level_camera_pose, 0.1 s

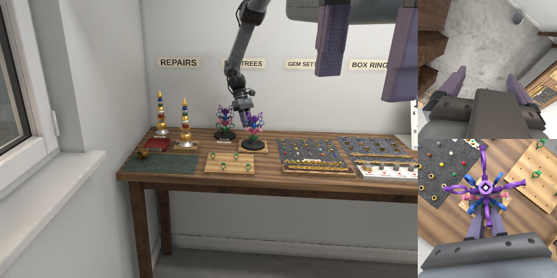R 180 535 1420, 22 89 -40, -75 -11 -66, 19. L 148 67 314, 0 100 0, -25 0 97, 94. Base. Camera 628, 0 39 92, 100 1 0
R545634605522589460425489434019 L537517329500600500475500597094 B500500500

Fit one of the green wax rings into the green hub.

R543631607521590461427488433019
